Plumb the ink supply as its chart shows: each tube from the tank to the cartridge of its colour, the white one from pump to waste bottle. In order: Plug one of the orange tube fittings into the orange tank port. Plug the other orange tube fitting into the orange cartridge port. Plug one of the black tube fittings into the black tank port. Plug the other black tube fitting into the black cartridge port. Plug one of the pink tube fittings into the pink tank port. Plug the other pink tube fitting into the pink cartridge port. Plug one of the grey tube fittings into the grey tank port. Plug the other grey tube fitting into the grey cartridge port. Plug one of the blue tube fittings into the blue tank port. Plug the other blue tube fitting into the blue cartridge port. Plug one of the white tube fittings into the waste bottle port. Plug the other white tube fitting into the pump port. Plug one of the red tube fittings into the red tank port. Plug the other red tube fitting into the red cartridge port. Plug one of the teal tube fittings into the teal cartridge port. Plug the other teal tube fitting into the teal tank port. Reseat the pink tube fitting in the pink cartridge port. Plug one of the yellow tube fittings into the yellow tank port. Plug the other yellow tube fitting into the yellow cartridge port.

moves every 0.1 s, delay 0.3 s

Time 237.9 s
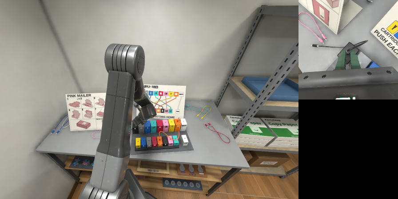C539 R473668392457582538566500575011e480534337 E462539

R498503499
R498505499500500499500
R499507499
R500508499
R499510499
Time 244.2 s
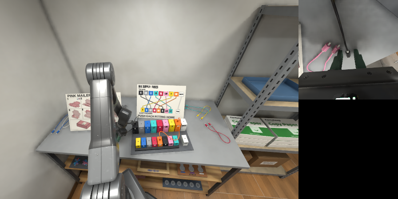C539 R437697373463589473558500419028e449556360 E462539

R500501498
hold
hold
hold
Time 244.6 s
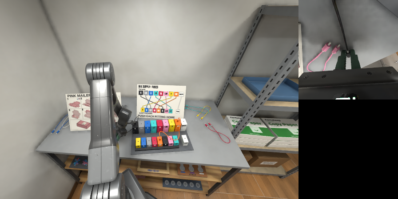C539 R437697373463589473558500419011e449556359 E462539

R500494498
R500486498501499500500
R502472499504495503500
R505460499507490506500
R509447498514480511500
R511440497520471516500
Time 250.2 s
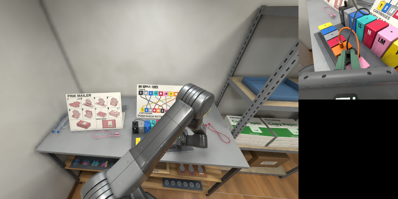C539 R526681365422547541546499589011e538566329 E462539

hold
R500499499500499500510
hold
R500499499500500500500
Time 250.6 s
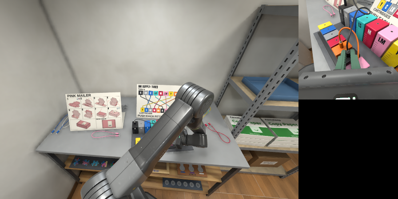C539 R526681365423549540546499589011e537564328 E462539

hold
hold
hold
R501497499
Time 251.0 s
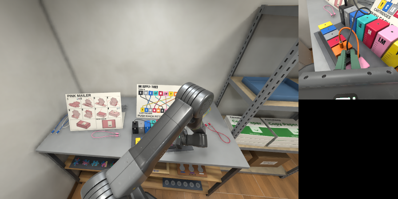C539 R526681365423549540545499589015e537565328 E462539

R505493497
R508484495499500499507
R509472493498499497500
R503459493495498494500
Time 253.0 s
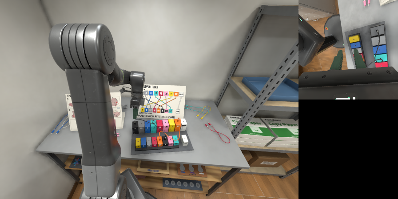C539 R472631371499596471510529595028e458519315 E462539

R445521507509489477500
R451532506509489478500
R458542505508490479500
R466550504508491480500
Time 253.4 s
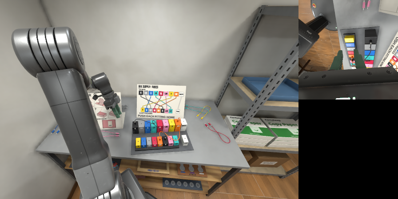C539 R450633375535592480502521598028e443521316 E462539

R474556503508492481500
R480559502508492483500
R483560502508492486500
R486556502507493489500
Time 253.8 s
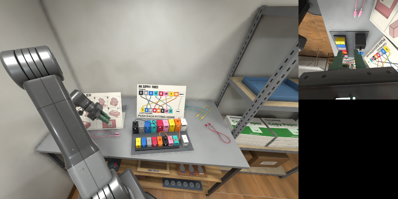C539 R431650377564576497492510599028e419535326 E462539

R492549501505495492500
R498537501503497495500
R503524502
R505513501
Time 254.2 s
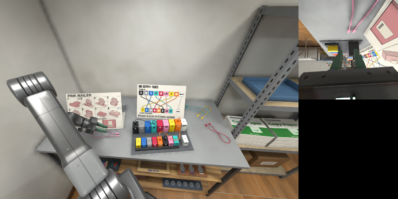C539 R423677379580558514482501598028e395564336 E462539

R503505500500500500500
hold
hold
hold
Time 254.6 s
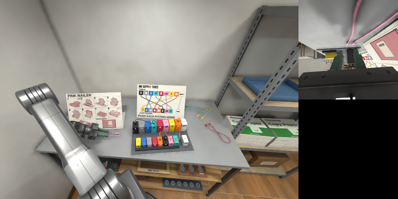C539 R423687379582555516480500598028e392570339 E462539

hold
hold
R503499499
hold
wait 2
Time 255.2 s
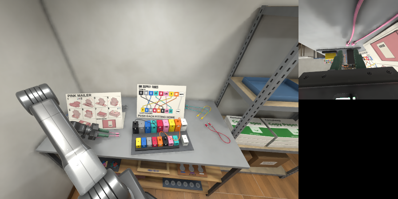C539 R423687379582555516480500598028e392571339 E462539

R504502500
R508505501
R516509503501500499500
R522513504
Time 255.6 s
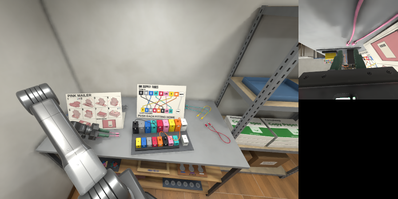C539 R424687379582555516480500598028e392570339 E462539

R525516505
R524515505500501500500
R519511503
R512506501
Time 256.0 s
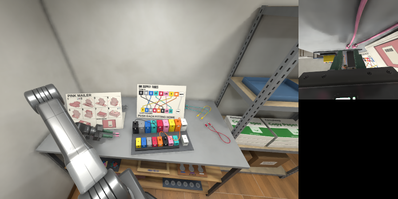C539 R432692381583554517480500598028e395575344 E462539

R508506500500500500472
hold
hold
hold
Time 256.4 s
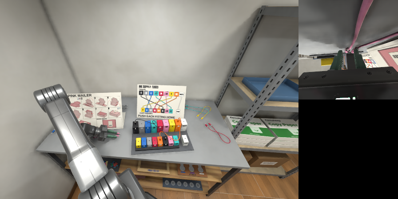C539 R437695383583553517480499598028e397577348 E462539

hold
R503502499
hold
hold
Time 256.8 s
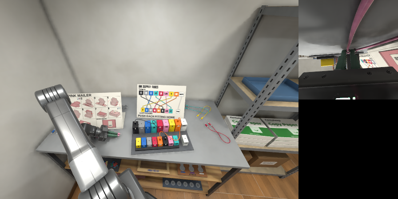C539 R437695383583553517481499598010e397577348 E462539

R503499499
R503496499
R502489499501501501500
R499481499503501501500
R498473499505502502500
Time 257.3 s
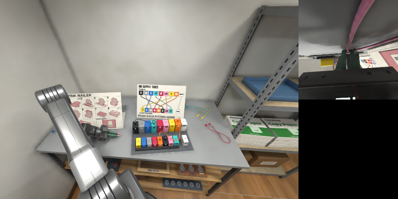C539 R438695382583553516481500598010e398576348 E462539

R498467499506502503500
R498460499507503504500
R498454498509504505500
R497447498512506507500
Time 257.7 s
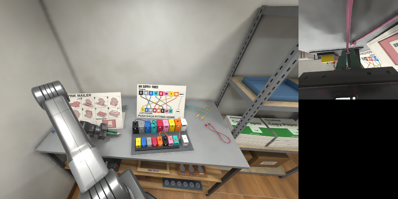C539 R438688382582554517482496598010e400570345 E462539

R496441498514507508500
R495436498516508510500
R495432498518508512500
R495429497520510514500
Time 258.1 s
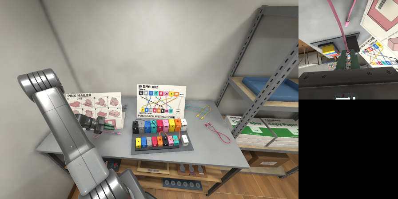C539 R436666382578559521491478597010e409546333 E462539

R495428497521511516500
R495429498521512518500
R497429498521513519500
R502430498521514519500
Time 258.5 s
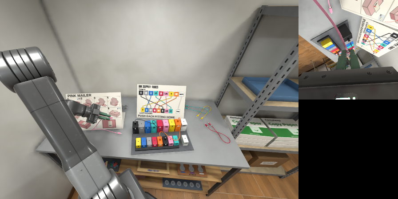C539 R433637381569566528510452587010e425525313 E462539

R506432498521516520500
R512434497520518521500
R518437497519519521500
R525441497518521520500
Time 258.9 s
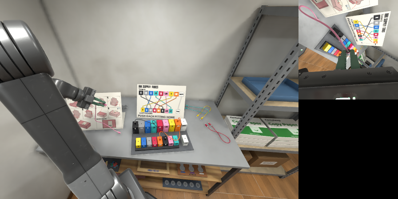C539 R432610381558573537537436568010e440515297 E462539

R531445497517523520500
R539451497516525519500
R546457496515528517500
R553465496514530516500
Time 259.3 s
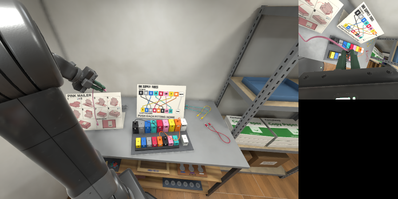C539 R441581379545577544575440528010e460510276 E462539

R558471496512532515500
R564477496511534513500
R567482496510535512500
R569488496509536510500
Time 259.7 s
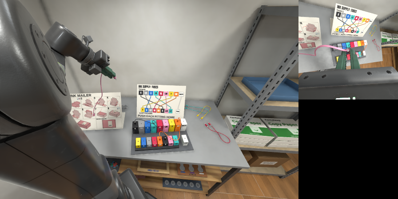C539 R458565378543579544590458488010e465510267 E462539

R570492496508537510500
R571496497507537509500
R572499496507536508500
R572502496506536506500
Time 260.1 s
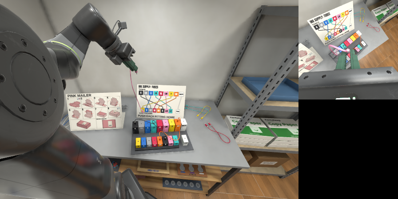C539 R486557376547582533577480439010e464510265 E462539

R572504496506535506500
R570509496505533505500
R569514496505531505500
R566520496504529505500
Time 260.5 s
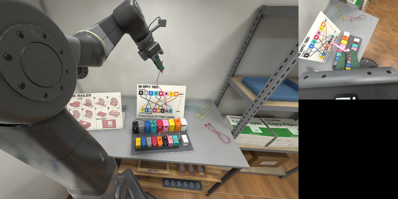C539 R520556373549586514530498405010e464510280 E462539

R563524496503527504500
R560530497502525504500
R556534497501523504500
R551537497500521504500
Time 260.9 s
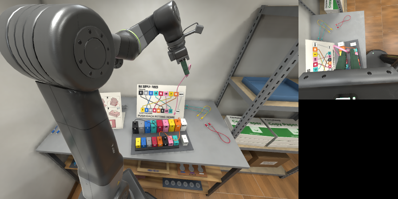C539 R546561371545589500490505401010e471512293 E462539

R545537497500518504500
R538536497499515503500
R532534497499512503500
R525530497499510502500
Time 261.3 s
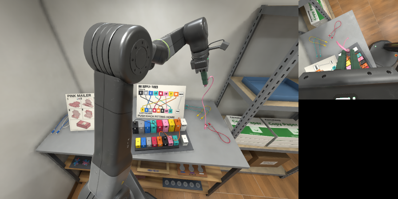C539 R570574369537592488456506410010e486519309 E462539

R521526498500508502500
R516521498500506502500
R512516499500504501500
R507510499500503500500
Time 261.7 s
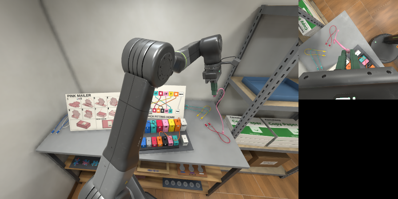C539 R584589368529594480439502421010e498528318 E462539

R503505499500502500500
R501502499
hold
R499500500
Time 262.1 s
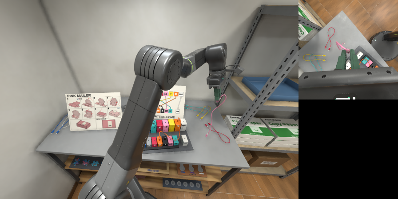C539 R590597368526594478434501425010e504532322 E462539

hold
hold
hold
R498499499
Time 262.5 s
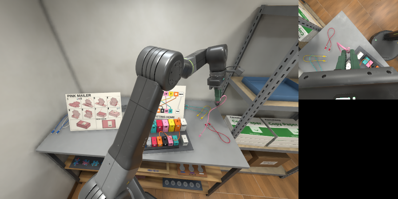C539 R591597368525594478433500426010e505533322 E462539

R497499499
hold
R498499500
hold
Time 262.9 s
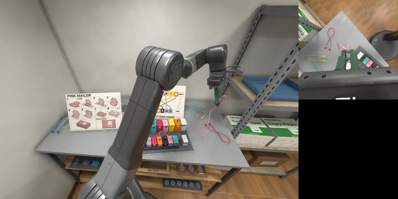C539 R590597368525594478433500426010e504532322 E462539

hold
hold
hold
hold
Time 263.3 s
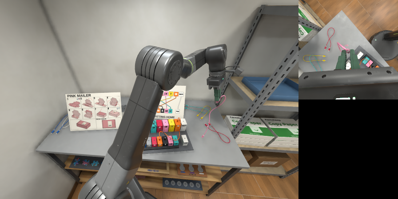C539 R590597368525594478433500426010e504532322 E462539

hold
hold
hold
hold
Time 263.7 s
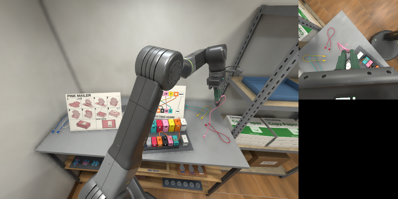C539 R590597368525594478433500426010e504532322 E462539

hold
hold
hold
hold
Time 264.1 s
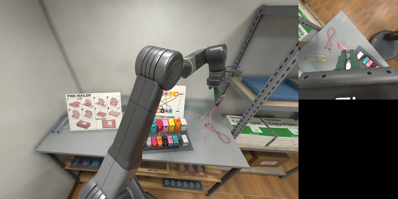C539 R590597368525594478433500426010e504532322 E462539

hold
hold
hold
hold
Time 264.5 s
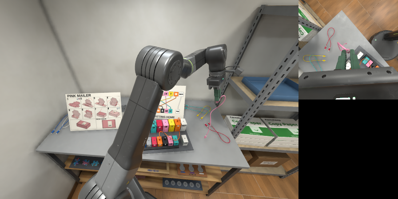C539 R590597368525594478433500426010e504532322 E462539

hold
hold
hold
hold
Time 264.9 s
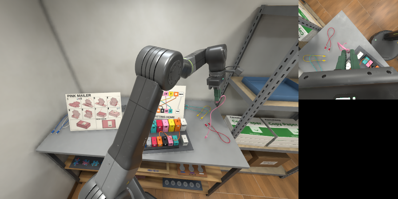C539 R590597368525594478433500426010e504532322 E462539

hold
hold
hold
hold
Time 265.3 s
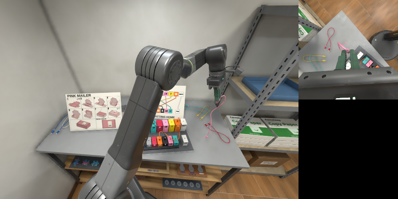C539 R590597368525594478433500426010e504532322 E462539

hold
hold
hold
hold
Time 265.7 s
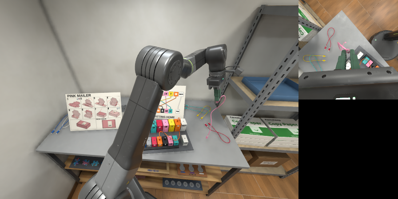C539 R590597368525594478433500426010e504532322 E462539

hold
hold
hold
hold
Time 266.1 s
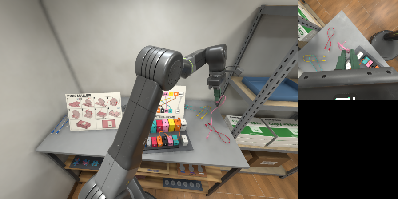C539 R590597368525594478433500426010e504532322 E462539

hold
hold
hold
hold
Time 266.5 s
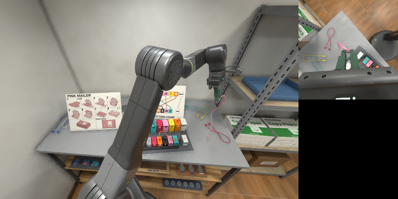C539 R590597368525594478433500426010e504532322 E462539

hold
hold
hold
hold
